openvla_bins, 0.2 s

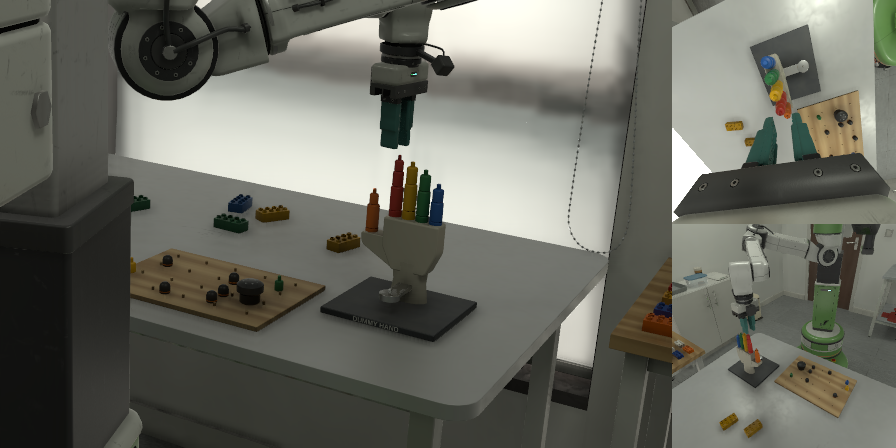R 95 -136 1734, -6 95 29, -59 21 -78, 24. Base. Camera 651, 6 -95 -29

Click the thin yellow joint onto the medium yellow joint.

101 116 127 129 121 126 64 128 128 128
